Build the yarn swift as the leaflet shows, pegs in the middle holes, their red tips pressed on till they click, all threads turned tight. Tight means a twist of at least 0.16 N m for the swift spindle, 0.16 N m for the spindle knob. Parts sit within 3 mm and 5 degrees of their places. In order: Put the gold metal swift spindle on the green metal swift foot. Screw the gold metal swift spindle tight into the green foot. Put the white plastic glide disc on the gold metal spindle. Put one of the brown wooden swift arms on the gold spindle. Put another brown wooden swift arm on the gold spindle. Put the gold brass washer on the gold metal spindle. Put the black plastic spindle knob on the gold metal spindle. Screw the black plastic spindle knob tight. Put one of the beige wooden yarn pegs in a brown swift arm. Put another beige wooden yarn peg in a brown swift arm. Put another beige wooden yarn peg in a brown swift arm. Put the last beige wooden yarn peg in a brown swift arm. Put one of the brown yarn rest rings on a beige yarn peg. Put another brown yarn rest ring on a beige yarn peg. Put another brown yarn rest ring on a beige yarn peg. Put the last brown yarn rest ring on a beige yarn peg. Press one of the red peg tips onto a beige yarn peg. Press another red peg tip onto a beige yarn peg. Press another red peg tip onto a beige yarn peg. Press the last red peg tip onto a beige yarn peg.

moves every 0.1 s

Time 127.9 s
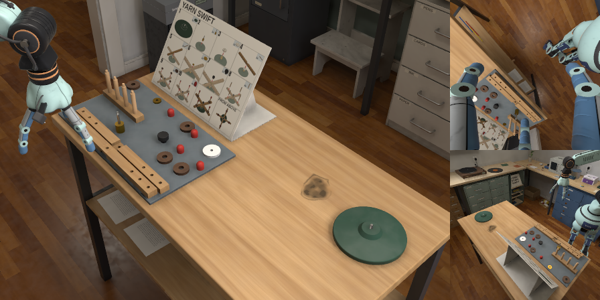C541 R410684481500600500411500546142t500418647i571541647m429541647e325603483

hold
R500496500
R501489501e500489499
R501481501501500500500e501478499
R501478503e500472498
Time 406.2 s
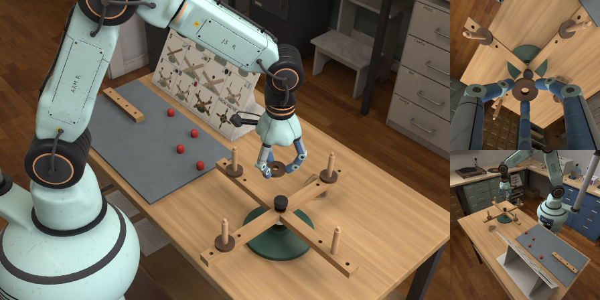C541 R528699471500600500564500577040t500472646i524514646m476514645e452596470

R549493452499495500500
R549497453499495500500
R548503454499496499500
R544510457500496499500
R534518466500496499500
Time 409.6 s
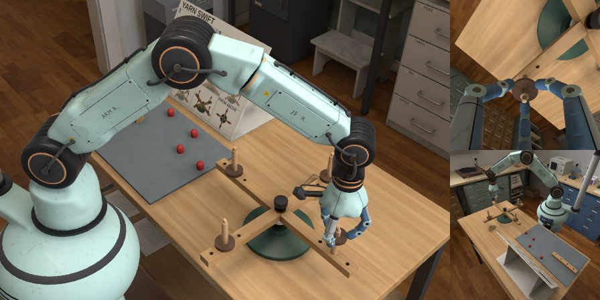C541 R560719441500600499555500584040t500472646i524514645m475514646e484619455

R500527500
R500524500
R499518500
R500510500
R500504500
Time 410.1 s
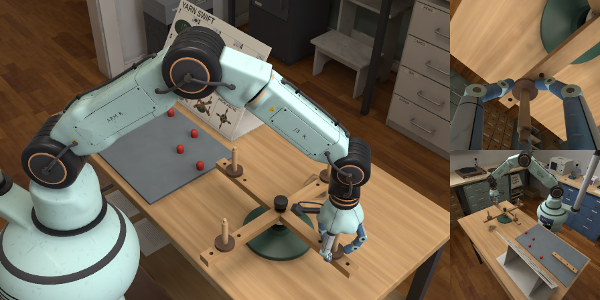C541 R560732441500600499555501584040t500472646i524514645m475514646e488624455

hold
hold
Rt500503500i496498499m505498499
Rt500501500i499499500m502499500
Rt500499500i501501500m499500500
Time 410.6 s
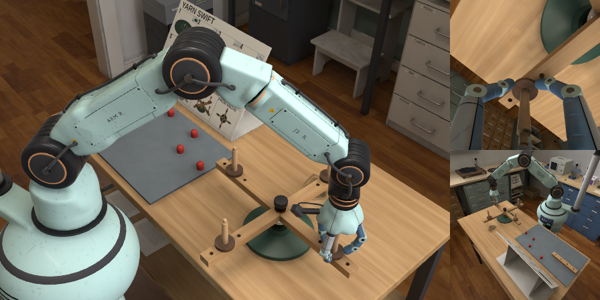C541 R560732441500600499555500584041t500471646i524514646m475514646e488624455

Rt500497500i503502500m497501500
Rt500495500i504503500m495503500
Rt500494500i506503500m494504500
Rt500495500
Ri503502501
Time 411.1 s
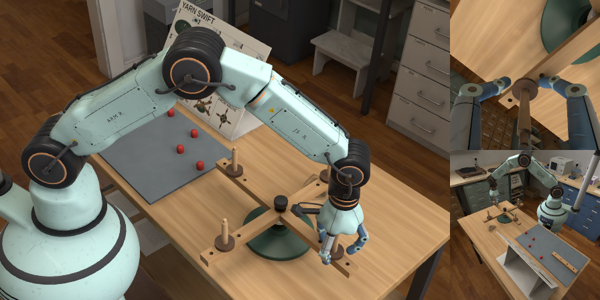C541 R560732441500600499555500584054t500465646i530517646m469518646e488624455

Ri502501501
hold
hold
R500493500t500505500i495497500m504498500
R500484500t500511500i490494500m510495500
R500470500i491495500m509494500
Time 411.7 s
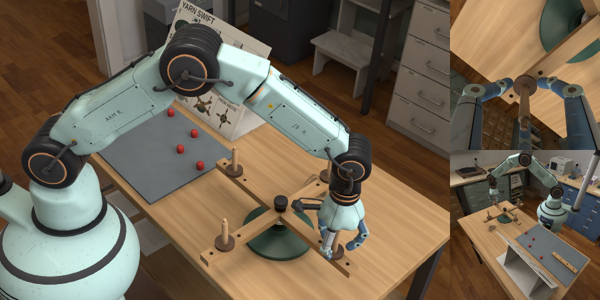C541 R560727441500600499555500584043t500471646i525515647m474515646e486622455

R500458500t500502500i496498499m503498500
R498456502t500502500i498499500m502498500
R495460507i497498499m502499499
R484469519t500506499i493496498m507496498
R472476533t500501500i499499500m501499500
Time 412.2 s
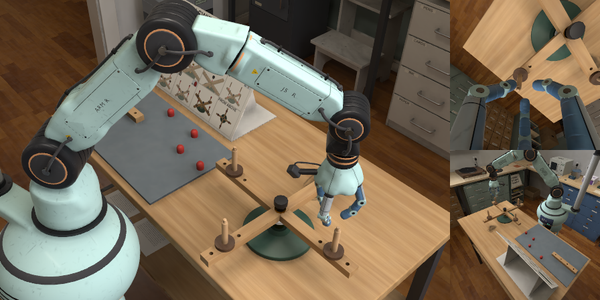C541 R555707446501600499555500583029t500476646i519511645m480511645e477612458

R463484543t500503499i496498499m505498499
R459491548t500498501i503502502m498501502
R457496550m498501501
R457499550i503502501
R457500550
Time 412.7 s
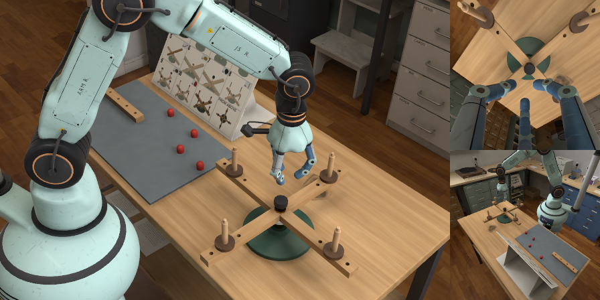C541 R532703473501600499555500584033t500475647i521512647m478512646e458599470

R458499550
R457500550
R457501550
R457504550
R458508549
